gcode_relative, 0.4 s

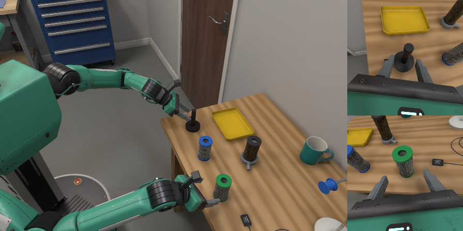R 766 216 90, 39 72 -57, 89 -46 1, 85. L 513 522 83, 64 38 -67, 51 -86 0, 50. Camera 918 -240 868, -39 62 -68, 85 53 0

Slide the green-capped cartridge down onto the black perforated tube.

T2 G91 G1 X-3.2 Y9.3 Z-4.7 A0.2 B-0.2 C-16.0 S50.2
